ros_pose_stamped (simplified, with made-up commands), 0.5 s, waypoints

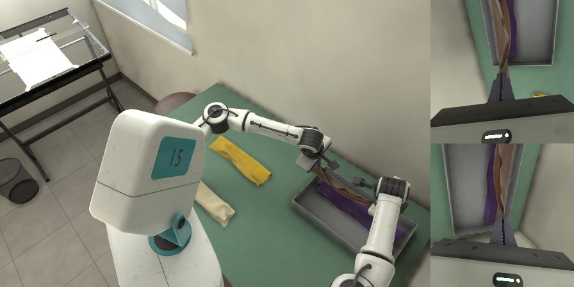R 726 -141 156, 45 5 -89, 86 26 44, 3. L 650 111 155, 42 13 -90, -86 -26 -44, 3. Base. Camera 92 -300 1025, 24 61 -76, 89 -44 -7
right_pose: {position: {x: 0.7264, y: -0.1408, z: 0.1557}, orientation: {x: 0.590, y: 0.774, z: 0.158, w: 0.168}}
right_gripper: {position: 0.0031}
left_pose: {position: {x: 0.6505, y: 0.1108, z: 0.1553}, orientation: {x: -0.783, y: 0.581, z: -0.131, w: 0.182}}
left_gripper: {position: 0.0031}
base: {forward: 0.0000, left: 0.0000, turn_left: 0.000}

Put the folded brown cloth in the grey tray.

right_pose: {position: {x: 0.7926, y: -0.1805, z: 0.1079}, orientation: {x: 0.582, y: 0.752, z: 0.216, w: 0.223}}
right_gripper: {position: 0.0035}
left_pose: {position: {x: 0.7182, y: 0.0721, z: 0.1070}, orientation: {x: -0.763, y: 0.569, z: -0.181, w: 0.249}}
left_gripper: {position: 0.0035}
base: {forward: 0.0001, left: 0.0001, turn_left: 0.000}
